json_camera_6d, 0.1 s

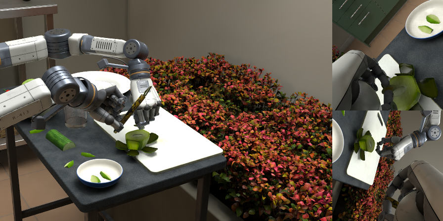R -97 35 1147, 69 61 39, -13 -42 90, 0, tips 18 35 106, 19 55 108, 7 45 62, -10 43 56, -22 42 51. L -76 48 1422, -4 90 44, -31 -43 85, 2, tips 17 -34 106, 19 -56 107, 7 -45 64, -10 -41 57, -22 -41 52. Camera 722, 5 -91 -42
{"right": {"position": [-0.097, 0.035, 1.147], "rotation": [-0.711, 0.672, 0.208, -0.134, -0.420, 0.898], "gripper": 0.000, "thumb": [0.018, 0.035, 0.106], "index": [0.019, 0.055, 0.108], "middle": [0.007, 0.045, 0.062], "ring": [-0.010, 0.043, 0.056], "little": [-0.022, 0.042, 0.051]}, "left": {"position": [-0.076, 0.048, 1.422], "rotation": [-0.948, 0.103, -0.300, -0.314, -0.427, 0.848], "gripper": 0.002, "thumb": [0.017, -0.034, 0.106], "index": [0.019, -0.056, 0.107], "middle": [0.007, -0.045, 0.064], "ring": [-0.010, -0.041, 0.057], "little": [-0.022, -0.041, 0.052]}}

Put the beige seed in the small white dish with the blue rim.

{"right": {"position": [-0.098, 0.035, 1.147], "rotation": [-0.711, 0.672, 0.208, -0.134, -0.420, 0.898], "gripper": 0.000, "thumb": [0.020, 0.051, 0.098], "index": [0.023, 0.038, 0.095], "middle": [0.006, 0.045, 0.062], "ring": [-0.010, 0.044, 0.056], "little": [-0.022, 0.042, 0.051]}, "left": {"position": [-0.085, 0.041, 1.397], "rotation": [-0.949, 0.102, -0.299, -0.314, -0.428, 0.848], "gripper": 0.000, "thumb": [0.018, -0.036, 0.105], "index": [0.019, -0.054, 0.105], "middle": [0.007, -0.044, 0.064], "ring": [-0.010, -0.041, 0.058], "little": [-0.021, -0.041, 0.052]}}
